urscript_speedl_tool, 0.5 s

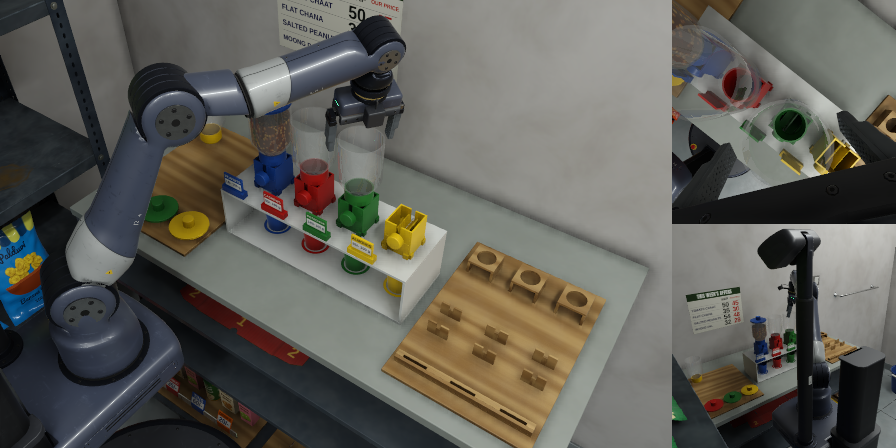R 50 705 972, -9 97 24, 94 0 34, 108. Base. Camera 1053, 0 69 72, 100 -1 0

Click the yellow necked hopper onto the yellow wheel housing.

speedl(in_tool([0.170, -0.056, -0.063, -0.01, 0.03, 0.02]), a=5)
rq_move(5)
set_base([0.000, 0.000, 0.000])
